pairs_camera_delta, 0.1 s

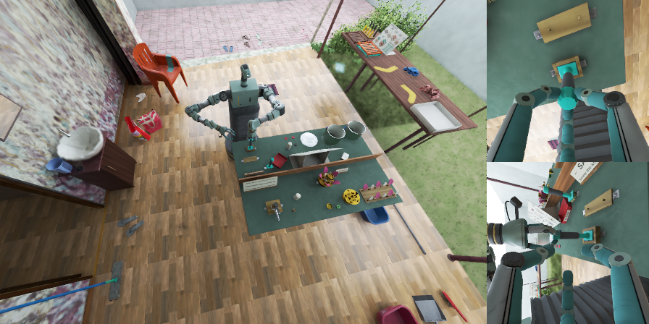R -103 -267 1639, 87 41 28, -30 -1 95, 48, tips 0 -32 146, 28 16 146, -27 16 146. L 81 -228 1662, -1 45 89, -92 35 -19, 24, tips 0 20 145, 16 -11 145, -19 -11 146. Base. Camera 1570, 2 -45 -89

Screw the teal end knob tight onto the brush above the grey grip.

R: position x=+0 y=+0 z=+0 grip=+1 thumb thumb_x=+0 thumb_y=+0 thumb_z=+0 index index_x=+0 index_y=+0 index_z=+0 middle middle_x=-1 middle_y=+0 middle_z=+0 | L: position x=-1 y=-1 z=+1 rotation rx=-0.5 ry=+15.0 rz=+29.9 grip=-15 thumb thumb_x=+0 thumb_y=-30 thumb_z=-18 index index_x=-35 index_y=+23 index_z=-31 middle middle_x=+39 middle_y=+21 middle_z=-32 | base forward=+0 left=+0 turn_left=+0.0
